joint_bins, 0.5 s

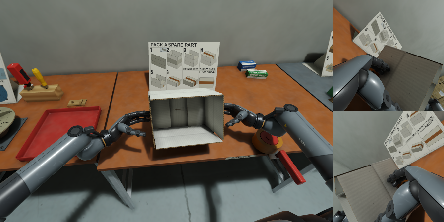R joints -9 53 10 89 142 -66 4, 483 -345 980, -5 100 1, 100 5 -8, 88, tips 17 -6 124, 28 99 125, 6 98 125, -17 100 121. L joints 26 47 -43 103 140 -24 7, 516 -29 983, -29 -96 2, -95 29 8, 90, tips 17 6 123, 28 -99 125, 6 -102 124, -17 -100 121. Torso joints 686. Base. Head -14 46. Camera 129 -20 1442, 68 -17 -72, -25 -97 0

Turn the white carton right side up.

126 150 119 141 117 144 203 236 128 128 128 128 128 128 128 128 128 128 128 128 174 156 79 141 127 154 222 237 128 128 128 128 128 128 128 131 129 128 128 128 128 128 128 128 128 128
